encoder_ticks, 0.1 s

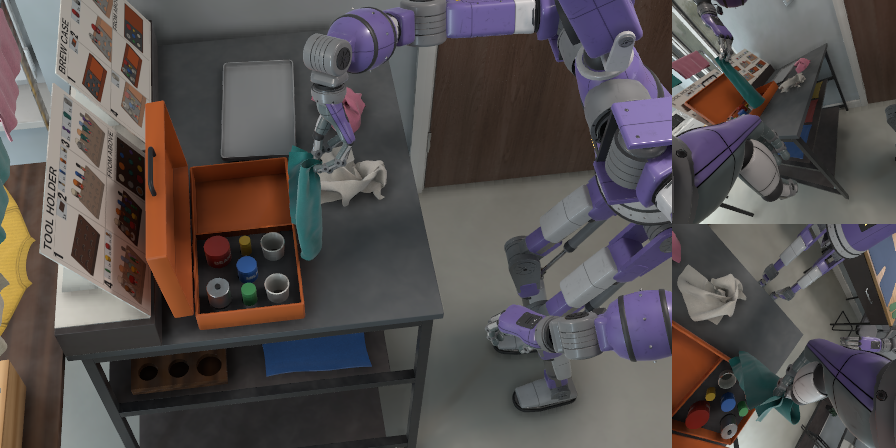R joints 111 8 -61 57 85 -94 -135, 628 29 1099, 63 32 -71, -77 21 -60, 0, tips 6 54 120, 21 44 123, 4 68 125, -12 54 121. L joints 114 115 -115 122 117 -42 -66, 282 368 902, 6 -7 -100, -64 77 -9, 30, tips 15 -24 125, 21 -69 125, 4 -69 125, -12 -70 122. Torso joints 447. Base. Camera 709 1197 2507, -6 -58 -81, -99 13 -2
3308,2141,1355,2699,3012,978,517,0,6,54,120,21,44,123,4,68,125,-12,54,121,3342,3360,735,3437,3378,1574,1299,30,15,-24,125,21,-69,125,4,-69,125,-12,-70,122,447,0,0,2048

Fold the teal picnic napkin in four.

3253,2165,1348,2754,2999,1004,502,0,18,72,112,19,33,118,4,62,123,-12,53,121,3342,3361,735,3437,3378,1574,1299,30,15,-24,124,21,-70,125,4,-70,125,-12,-70,122,447,0,0,2048
